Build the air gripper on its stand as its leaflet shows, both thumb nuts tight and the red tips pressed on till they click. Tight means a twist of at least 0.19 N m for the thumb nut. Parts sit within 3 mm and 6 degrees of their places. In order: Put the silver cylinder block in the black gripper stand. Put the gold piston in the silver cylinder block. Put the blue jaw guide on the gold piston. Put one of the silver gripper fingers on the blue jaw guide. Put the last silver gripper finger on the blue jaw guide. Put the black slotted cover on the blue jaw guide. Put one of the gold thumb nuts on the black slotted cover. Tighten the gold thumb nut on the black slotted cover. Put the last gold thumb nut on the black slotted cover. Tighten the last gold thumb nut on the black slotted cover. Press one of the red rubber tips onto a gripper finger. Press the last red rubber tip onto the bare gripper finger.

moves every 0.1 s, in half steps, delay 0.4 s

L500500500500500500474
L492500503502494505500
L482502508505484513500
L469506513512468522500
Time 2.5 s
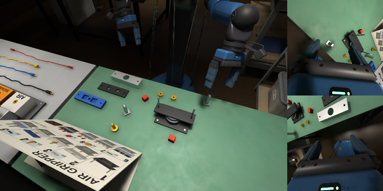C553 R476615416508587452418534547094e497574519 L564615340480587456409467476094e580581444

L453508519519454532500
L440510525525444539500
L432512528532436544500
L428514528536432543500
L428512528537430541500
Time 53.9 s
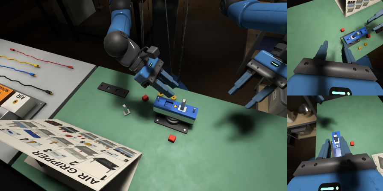C553 R517602327572561467458500409031e470575427 L559594310443576469452500588046e581570405

R418544550501500503500 L399512525
R418544550 L400518526
R420544551 L403522525
R418544552501500503500 L403526525
R418544550 L403532525
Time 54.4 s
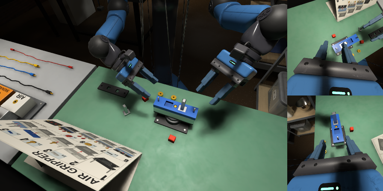C553 R496612340572561467458500409068e465579440 L534596316444577469452500588046e572574412

R418544550 L405538525
R418544550503498503500 L408544524
R418544550 L410548523
R422542548 L411548521
R428540544 L414548520
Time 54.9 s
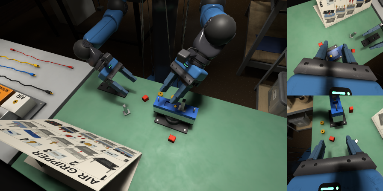C553 R474624354571562467458500409068e463581448 L508604323444577469452500588046e564575416

R444530535501500503500 L417548522
R462520523 L424544520
R481510509 L442532515
R495502502 L462520508
L481508503
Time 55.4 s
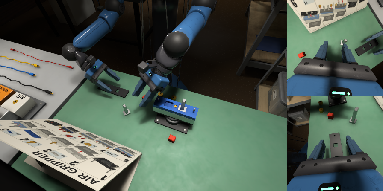C553 R453636367570563468458500409068e459581448 L483618329444577469452500588046e555573416

hold
L502500501
hold
hold
hold
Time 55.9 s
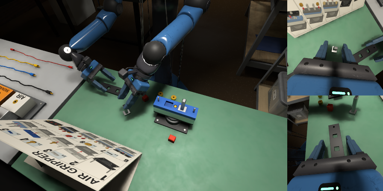C553 R449637369570564468458500409068e458580448 L471624332444576469452500588046e551571415

hold
R498500499
hold
hold
hold
L493514501500500500492
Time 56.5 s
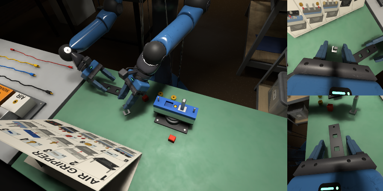C553 R449637369570564468458500409068e458580448 L471624332444576469452500588046e551571415

L486528503
L486534503
L490534502
L497532501
L502528501
L502516501
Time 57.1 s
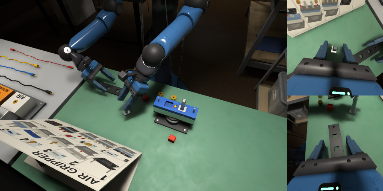C553 R449637369570564468458500409068e458580448 L469628332444576469452500588040e549570414

hold
hold
L500498500500500500462
hold
hold
